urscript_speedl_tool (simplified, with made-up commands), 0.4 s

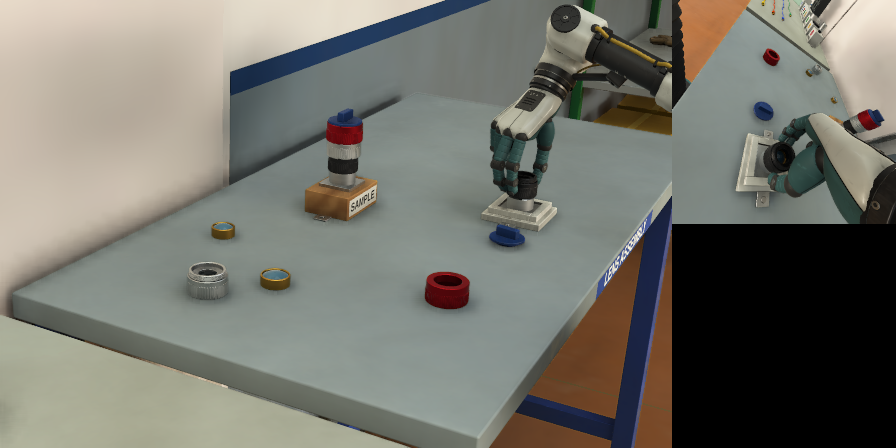R 310 516 1537, 0 100 -1, -75 -1 -66, 50, tips 15 14 124, 24 79 125, 7 79 125, -10 40 66, -21 39 60. Base. Camera 575, 2 36 93, 100 -4 0

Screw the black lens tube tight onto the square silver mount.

speedl(in_tool([0.000, 0.002, 0.003, 0.00, 0.00, -0.14]), a=5)
rq_move(185)
set_thumb([-0.001, 0.025, -0.003])
set_index([-0.001, -0.022, -0.002])
set_middle([-0.001, -0.023, -0.002])
set_ring([0.000, 0.000, 0.000])
set_little([0.000, 0.000, 0.000])
set_base([0.000, 0.000, 0.000])
